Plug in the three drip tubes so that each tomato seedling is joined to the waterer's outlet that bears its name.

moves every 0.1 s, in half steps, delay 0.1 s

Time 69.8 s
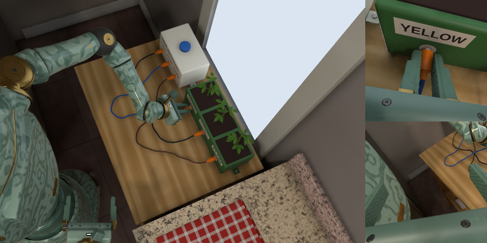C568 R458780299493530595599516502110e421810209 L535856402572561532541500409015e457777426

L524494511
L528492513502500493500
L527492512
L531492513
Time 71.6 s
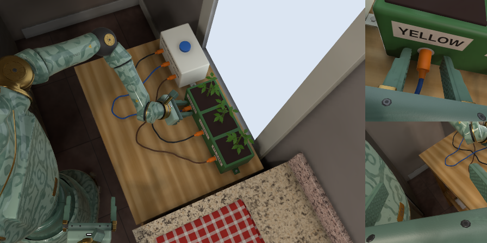C568 R458781299493530595599516502110e421809209 L536855402573560533541500409040e458777425

L478452492
L463432483
L450424479
L443426474
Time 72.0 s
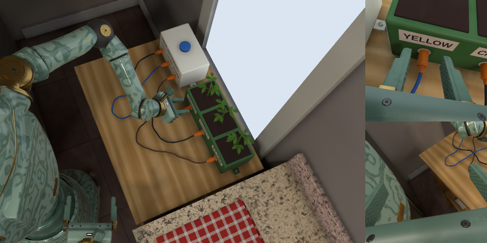C568 R458781299493530595599516502110e421809209 L530844400573560532541500409040e455772430

L446438477e483476524
L454452481
L466468486
L478480489
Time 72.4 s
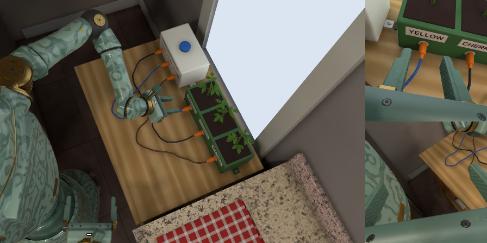C568 R458781299493530595599516502110e421810209 L520832395573560532541500409040e451768435

hold
L496498498
hold
hold
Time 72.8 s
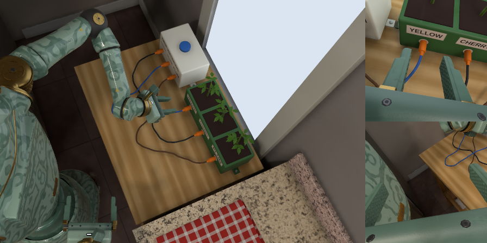C568 R458781299493530595599516502110e421810209 L518830394573560533541500409040e450767436

hold
hold
hold
hold
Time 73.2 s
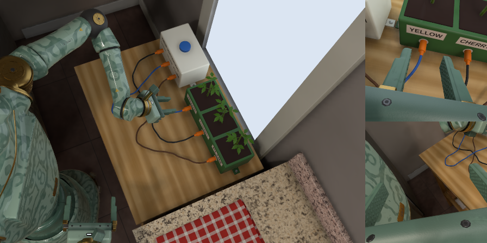C568 R458781299493530595599516502110e421810209 L518830394573560533541500409040e451767436

hold
hold
hold
hold
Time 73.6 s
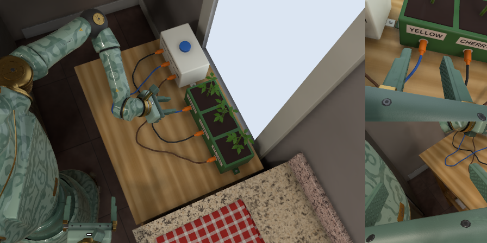C568 R458781299493530595599516502110e421810209 L518830394573560533541500409040e451767436

done
